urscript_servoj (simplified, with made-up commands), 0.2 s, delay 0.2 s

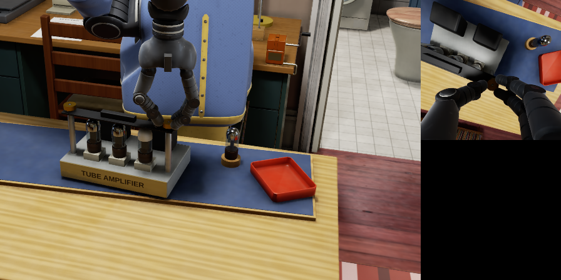R joints 141 19 -121 107 -65 43 80, 681 -25 191, 0 0 -100, -7 100 0, 13, tips 0 -18 176, 15 18 178, -15 17 177. Torso joints 453. Camera 1725 33 725, -87 3 -49, 1 100 5
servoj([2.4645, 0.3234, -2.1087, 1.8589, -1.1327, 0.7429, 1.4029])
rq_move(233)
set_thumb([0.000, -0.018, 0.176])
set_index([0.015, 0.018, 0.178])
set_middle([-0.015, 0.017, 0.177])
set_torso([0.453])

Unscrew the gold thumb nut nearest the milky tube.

servoj([2.5257, 0.2883, -2.2013, 1.8685, -1.0133, 0.7812, 0.6222])
rq_move(255)
set_thumb([0.000, -0.005, 0.171])
set_index([0.015, 0.008, 0.174])
set_middle([-0.015, 0.009, 0.174])
